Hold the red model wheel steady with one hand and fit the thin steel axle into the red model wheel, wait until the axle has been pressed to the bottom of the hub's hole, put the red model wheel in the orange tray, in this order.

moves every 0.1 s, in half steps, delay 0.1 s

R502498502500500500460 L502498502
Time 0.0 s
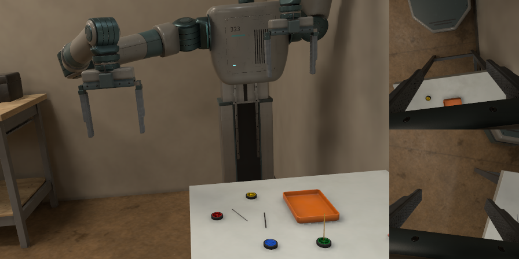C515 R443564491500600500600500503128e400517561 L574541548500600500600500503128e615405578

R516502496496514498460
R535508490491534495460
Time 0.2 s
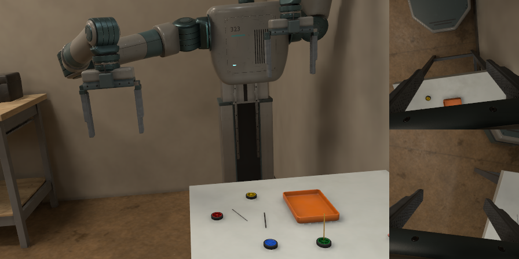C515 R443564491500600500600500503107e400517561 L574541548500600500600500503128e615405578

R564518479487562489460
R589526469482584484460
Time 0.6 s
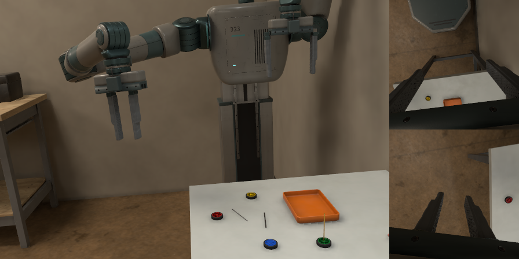C515 R453568487505600491594493467029e402520560 L574541548500600500600500503128e615405578

R630542453483608468500
R632544452484608463500
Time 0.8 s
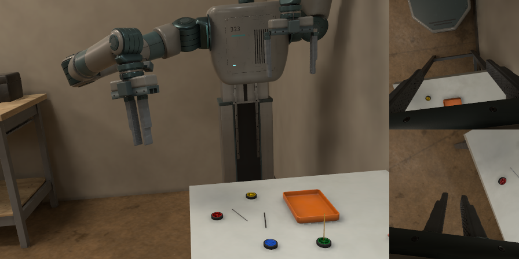C515 R464571482508598484578484440026e404524557 L574541548500600500600500503128e615405578

R632546452486608459500
R632548452487606455500
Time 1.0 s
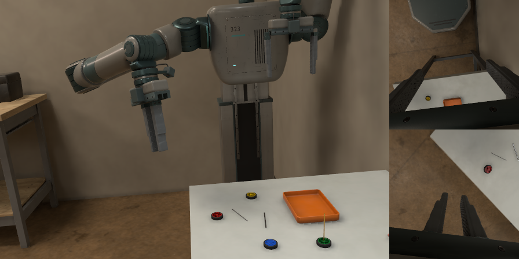C515 R472574479511597478561476424026e408529554 L574541548500600500600500503128e615405578

R628550453489604449500
R624552455490602445500
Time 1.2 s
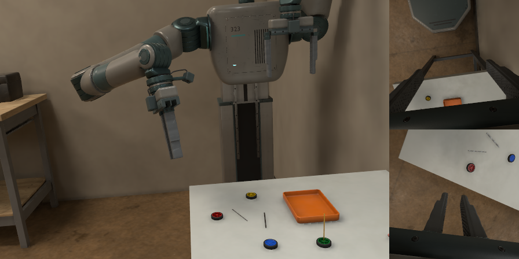C515 R486580474515594469523466409026e413535551 L574541548500600500600500503128e615405578

R616554458492600443500
R609556461496598438500
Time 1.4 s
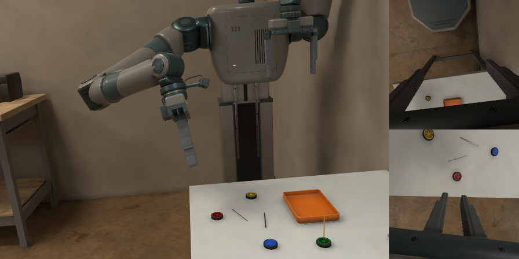C515 R496584470520590461490462408026e418542549 L574541548500600500600500503128e615405578

R597556464497596434500
R585558469499592432500
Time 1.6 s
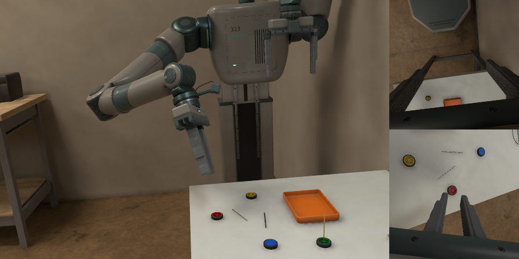C515 R505589466523586454458466416026e424551548 L574541548500600500600500503128e615405578

R568556475499584434500
R553552483500572440500
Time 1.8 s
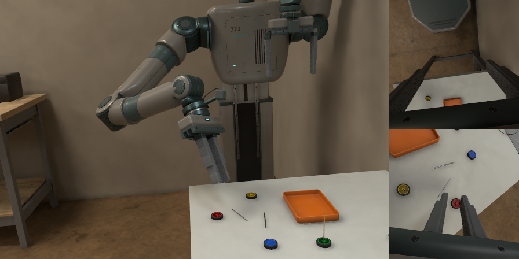C515 R510593464526582449437474427026e429560550 L574541548500600500600500503128e615405578

R535546488501554454500
R521544494501534470500
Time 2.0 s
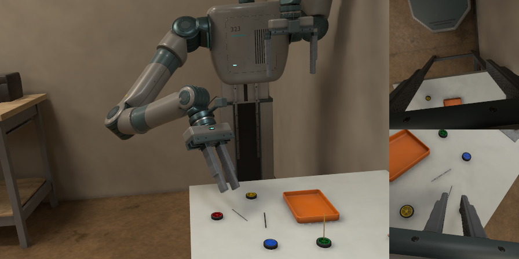C515 R515597462529577443419488443026e435570554 L574541548500600500600500503128e615405578

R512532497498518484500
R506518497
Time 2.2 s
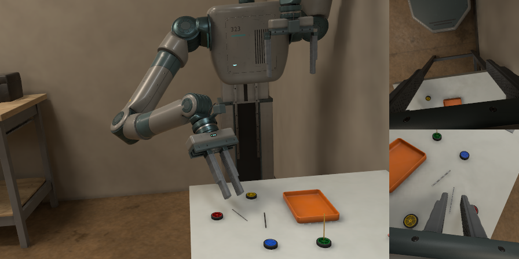C515 R518602461530574440411499454026e438575557 L574541548500600500600500503128e615405578

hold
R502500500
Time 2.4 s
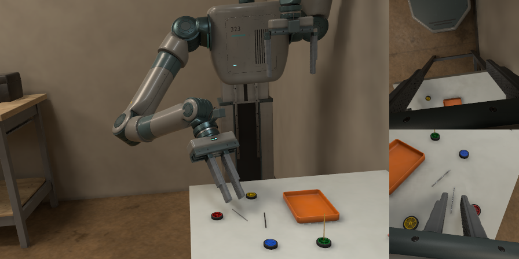C515 R518604461530573439410500456026e439577559 L574541548500600500600500503128e615405578

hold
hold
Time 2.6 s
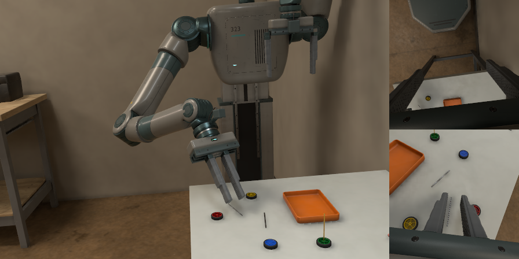C515 R518604461530573439410500456026e439577559 L574541548500600500600500503128e615405578

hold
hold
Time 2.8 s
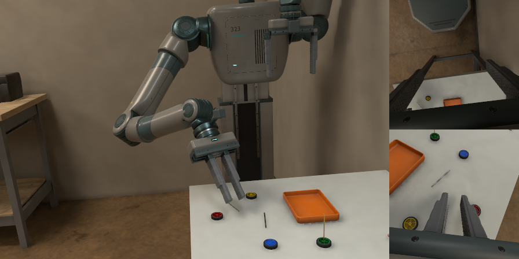C515 R518604461530573439410500456026e439577559 L574541548500600500600500503128e615405578

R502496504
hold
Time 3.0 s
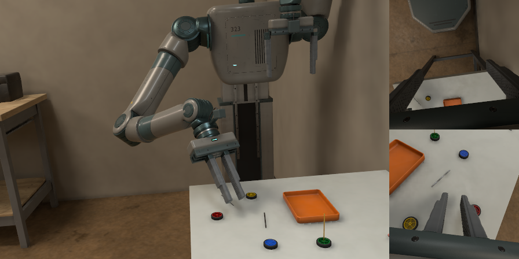C515 R518604461530573439410500456026e439577559 L574541548500600500600500503128e615405578

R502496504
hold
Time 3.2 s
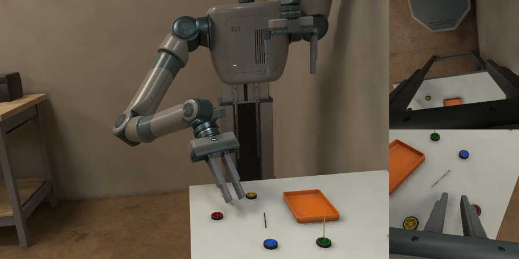C515 R519604461530573439410500456026e439577559 L574541548500600500600500503128e615405578

hold
R498496516 L484512480498486504460e497514468
R493492533500502500500 L463526452497470510460e494530436
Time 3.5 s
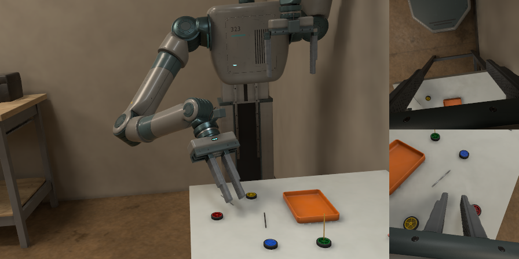C515 R519604461530573439410500456026e439577559 L574541548500600500600500504125e615405578

R485490550 L438544420498454516460e492550400
R482490562502504500500 L421554399498446518460e490568382
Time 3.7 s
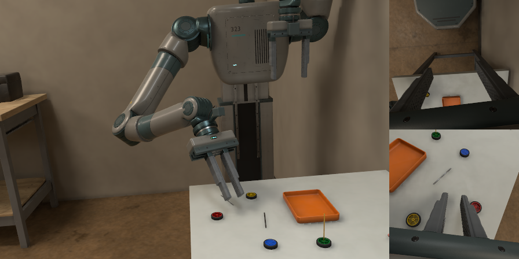C515 R518603464530573438410500457026e438578560 L571544543496600499599504513087e615406574

R481492570 L412560388498442520471e491582374
R481494572500504500500 L408562385498440522500e495592374
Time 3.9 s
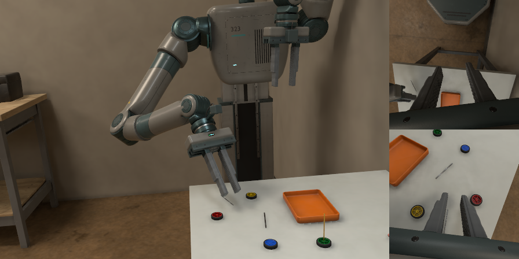C515 R516602470529573438409500458026e436578563 L564548534492600499595508529044e614411564

R483496566 L408564383500440522500e500602377
R486500556500504500500 L408564383502442522500e502614381
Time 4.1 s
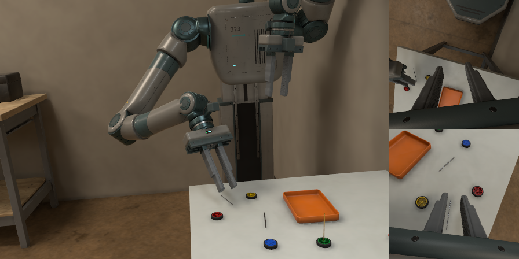C515 R514602476528573438409500459026e433578567 L556554524486599497588514545044e613419554

R492506541 L407566381502444522500e506624385
R495510527 L407566381504444524500e511634390
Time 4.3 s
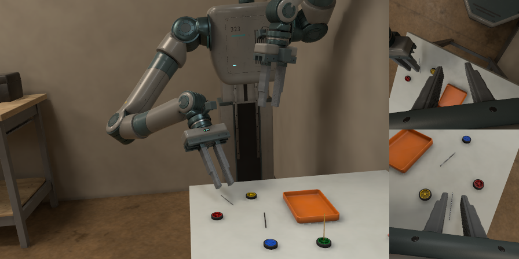C515 R513602479528573438409500459026e430579570 L550558517483598496581517556044e613428543

R497510514 L408568383505444526500e512646398
L410568383507444525500e495640414
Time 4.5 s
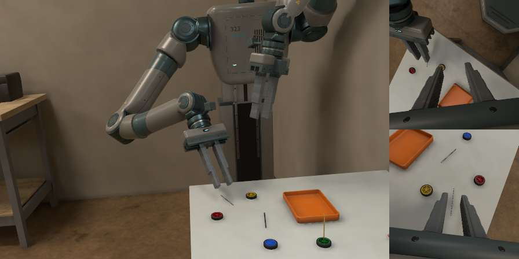C515 R512603482528573438408500460026e430579572 L540565504476597494567521572044e614439534

R502500504 L412570384509444525500
L412570384511442525500
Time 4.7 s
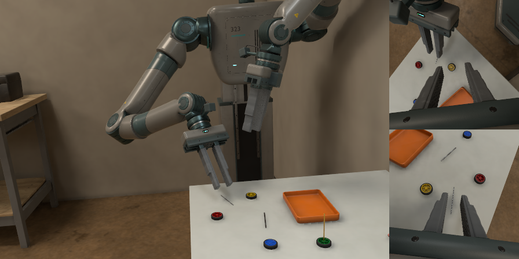C515 R512604482528573438408500460026e429579573 L532571494471595493552522582044e614451526

L410574387513440529500
L412576386515438531500
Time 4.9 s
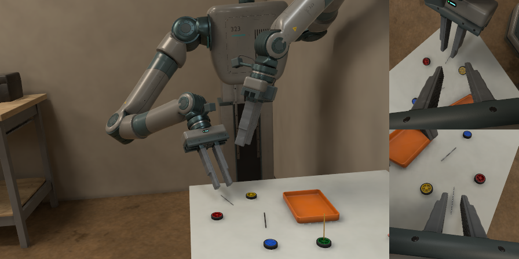C515 R512604482528573438408500460026e429579573 L525578485466594491536522591044e611461521

L414582388520434534500
L419584394524430536500
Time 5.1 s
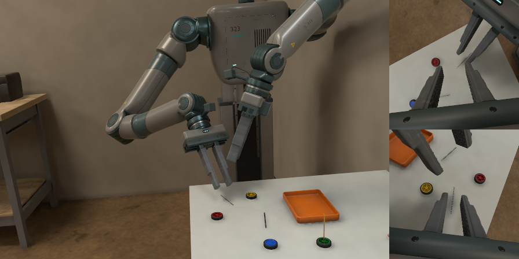C515 R512604482528573438408500460026e429579573 L517585475460591489518519597044e607472517

L431582411524432536500
L447576429523440532500
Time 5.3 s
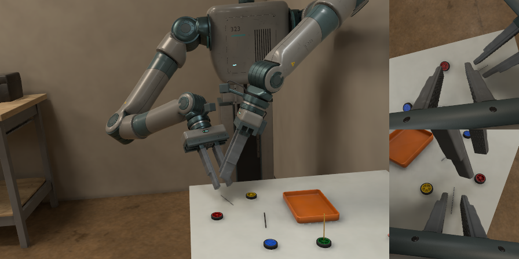C515 R512604482528573438408500460026e429579573 L510592466453588488496512599044e604485514

L465562453517458524500
L479548472510474515500
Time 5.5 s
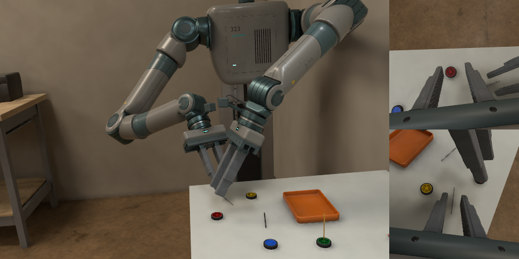C515 R512604482528573438408500460026e429579573 L506599460448584486479504598044e601495513

L491528487
hold
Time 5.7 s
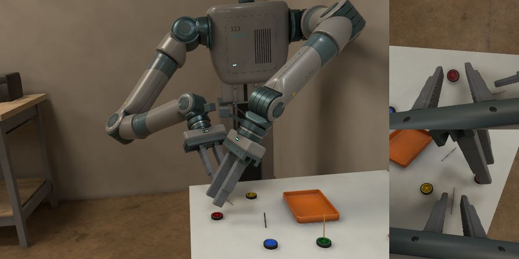C515 R512604482528573438408500460026e429579573 L504603458446583485472500596044e600503513

L500502500
hold
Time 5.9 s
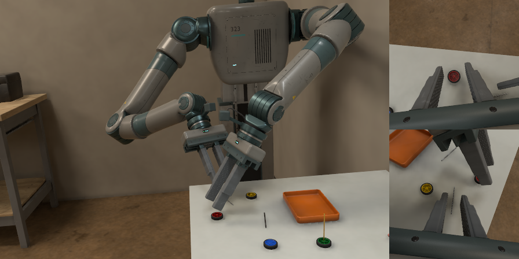C515 R512604482528573438408500460026e429579573 L504604457446582484471500596044e599505513

hold
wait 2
L502496504
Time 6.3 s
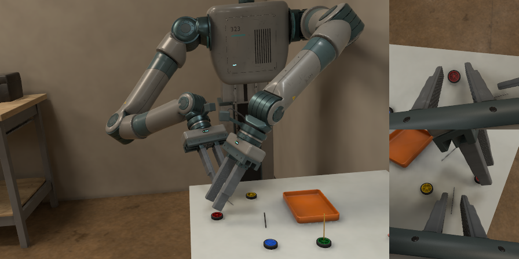C515 R512604482528573438408500460026e429579573 L504604457446582484471500596044e599505513

L502494504
hold
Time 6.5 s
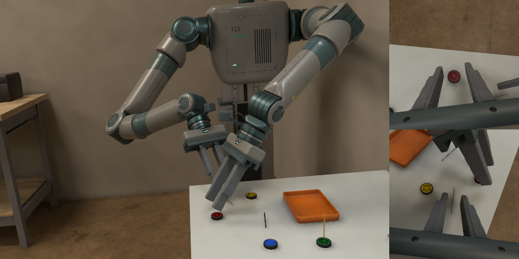C515 R512604482528573438408500460026e429579573 L504604458446582484471500596044e599505513

L502496504
hold
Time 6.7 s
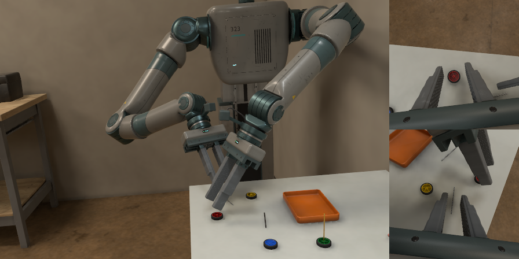C515 R512604482528573438408500460026e429579573 L504604458446582484471500596044e599504513

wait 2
R500500502 L502500502
R502504502 L504504500
R502508502 L504508498e494518501
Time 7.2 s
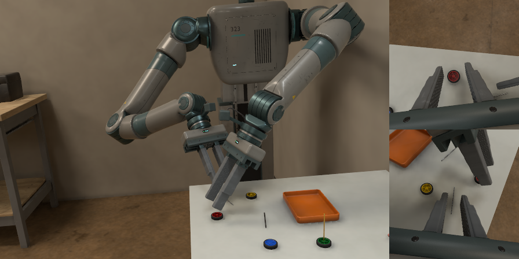C515 R512604482528573438408500460026e429579573 L504604458446582484471500596044e599504513

R502510502 L504510498e494520501
R502512502 L504512498e496520502
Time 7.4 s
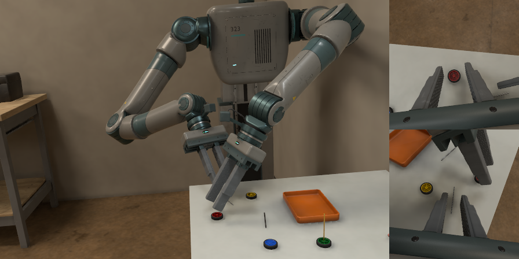C515 R512604482528573438408500460026e429580574 L504604457446582484471500596044e599505513

R502512502 L504512498498500502500e496520500
R504510502 L504510498e500524500
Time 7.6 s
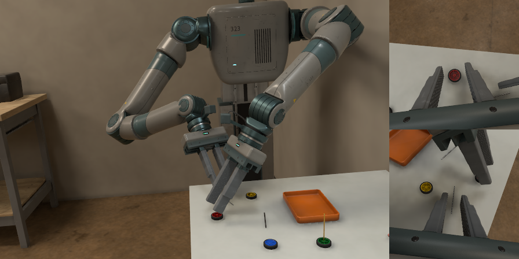C515 R512605482528573438408500460026e429580574 L504606457446582484471500596044e599506513

R504510502 L504510500e500524500
R502510502 L504510500e500526500
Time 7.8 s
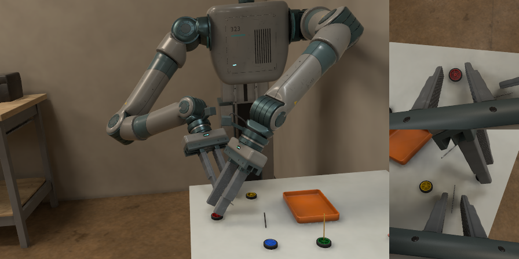C515 R513607482528573438408500460026e430580574 L505607456445582483471500596044e599507513

R502510502 L504512500e498522502
R500510502 L502512502
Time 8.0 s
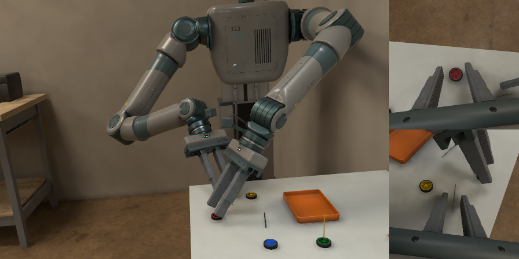C515 R513608482528573438408500460026e430581575 L505608456445582483471500596044e599509513

R500510502 L502512502
R500510502
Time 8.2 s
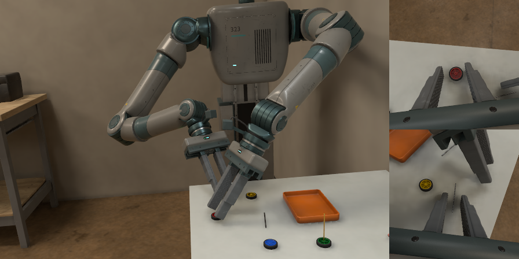C515 R513609482528573438408500460026e430581575 L505610456445582483471500596044e599510513

L502504502
R502504502
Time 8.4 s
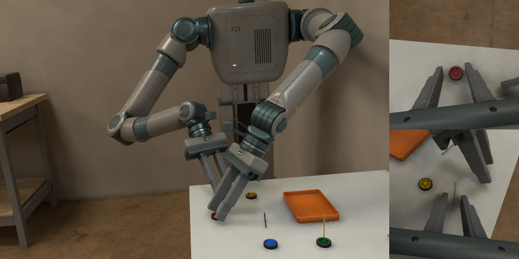C515 R513610482528573438408500460026e430581576 L505611456445582483471500596044e599511513

R502502502
R502504502
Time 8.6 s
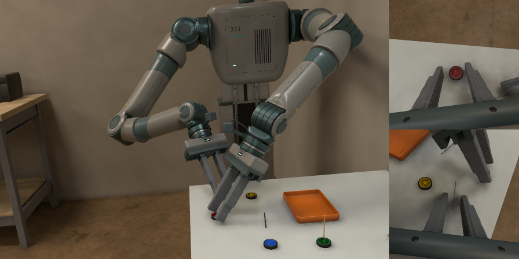C515 R513611482528573438408500460026e430582576 L505611456445582483471500596044e599511513

hold
R502504502
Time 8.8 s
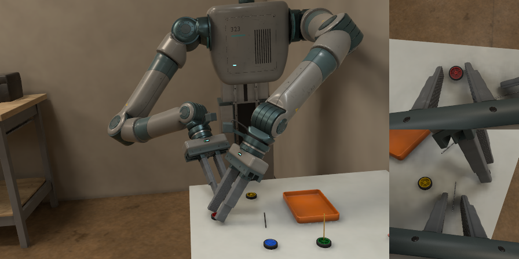C515 R513611482528573438408500460026e430582576 L505611456445582483471500596044e599511513

R502504502500500502500
R502498502500500500500
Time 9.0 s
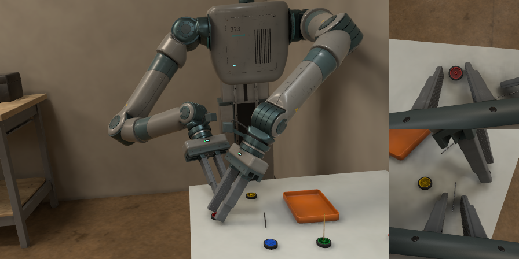C515 R513611482528573437408500460026e430582576 L505611456445582483471500596044e599511513

hold
hold
hold
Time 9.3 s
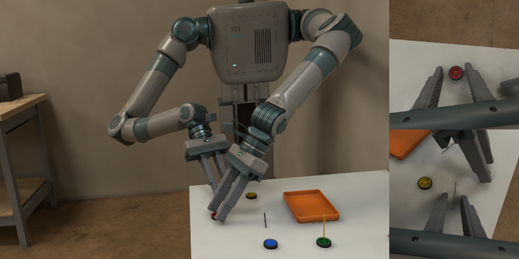C515 R513611482528573438408500460026e430582576 L505611456445582483471500596044e599511513

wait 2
R502500502500500502500
hold
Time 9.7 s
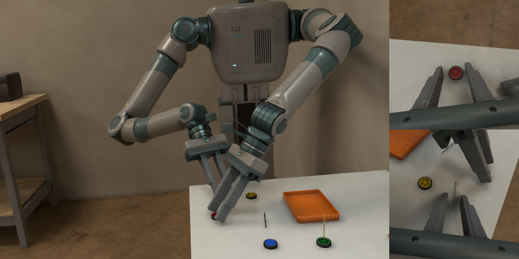C515 R513611482528573438408500460026e430582576 L505611456445582483471500596044e599511513

R502502502
hold
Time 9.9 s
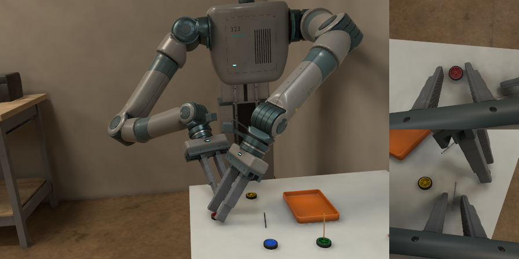C515 R513611482527573438408500460026e430582576 L505611456445582483471500596044e599511513

R502504502
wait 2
R502504502500500500474 L502498502500500500460
